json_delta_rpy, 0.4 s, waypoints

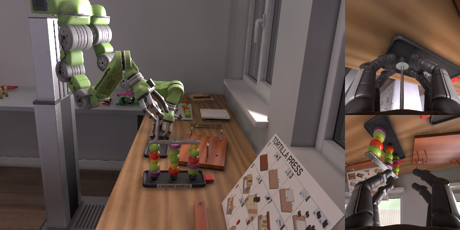R 475 -430 246, 59 -16 -79, 26 97 0, 44, tips 18 -30 147, 18 30 147, -18 30 146, -18 -30 147. L 457 -121 34, -31 -15 -94, 45 -89 0, 29, tips 19 23 146, 18 -23 147, -18 -22 147, -18 22 147. Base. Camera 537 -1549 585, -1 96 -29, 100 2 2

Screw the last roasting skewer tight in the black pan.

{"right": {"position": {"x": -0.6, "y": -0.4, "z": 0.0}, "rotation": {"roll": 0.1, "pitch": 0.0, "yaw": -0.6}, "grip": 0.34, "thumb": {"thumb_x": 0.0, "thumb_y": -0.1, "thumb_z": 0.0}, "index": {"index_x": 0.0, "index_y": -0.5, "index_z": -0.1}, "middle": {"middle_x": 0.0, "middle_y": 0.0, "middle_z": -0.1}, "ring": {"ring_x": 0.0, "ring_y": -0.1, "ring_z": -0.1}}, "left": {"position": {"x": -4.0, "y": 2.1, "z": -0.1}, "rotation": {"roll": 0.3, "pitch": 0.2, "yaw": 46.7}, "thumb": {"thumb_x": 0.1, "thumb_y": 0.1, "thumb_z": 0.1}, "index": {"index_x": 0.0, "index_y": -0.8, "index_z": -0.8}, "middle": {"middle_x": 0.0, "middle_y": -0.3, "middle_z": -0.1}, "ring": {"ring_x": 0.0, "ring_y": -0.1, "ring_z": 0.2}}, "base": {"forward": 0.0, "left": 0.2, "turn_left": 0.0}}
